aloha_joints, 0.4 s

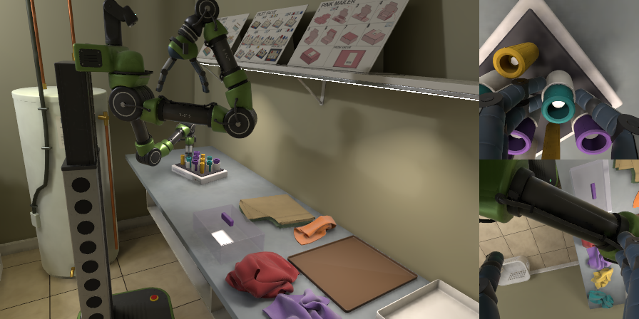R joints 29 79 128 20 115 -14, 233 -342 1480, 0 0 -100, 100 0 0, 126, tips 0 -75 146, 12 74 147, -12 74 147. L joints 40 11 105 -19 -80 -153, 441 561 944, 0 -1 -100, 35 94 -1, 31, tips 0 25 145, 12 -23 146, -12 -23 147. Torso joints 674. Base. Camera 45 -1362 1590, 34 88 -32, 94 -34 5
[0.691, 0.188, 1.828, -0.324, -1.399, -2.668, 0.24, 0.000, 0.025, 0.145, 0.012, -0.023, 0.146, -0.012, -0.023, 0.147, 0.503, 1.380, 2.239, 0.349, 2.004, -0.247, 1.00, 0.000, -0.075, 0.146, 0.012, 0.074, 0.147, -0.012, 0.074, 0.147, 0.674, 0.000, 0.000, 0.000]

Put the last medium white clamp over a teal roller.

[0.672, 0.230, 1.949, -0.331, -1.557, -2.704, 0.27, 0.000, 0.026, 0.145, 0.012, -0.023, 0.146, -0.012, -0.023, 0.147, 0.504, 1.380, 2.239, 0.350, 2.004, -0.247, 1.00, 0.000, -0.075, 0.146, 0.012, 0.074, 0.147, -0.012, 0.074, 0.147, 0.674, 0.000, 0.000, 0.000]
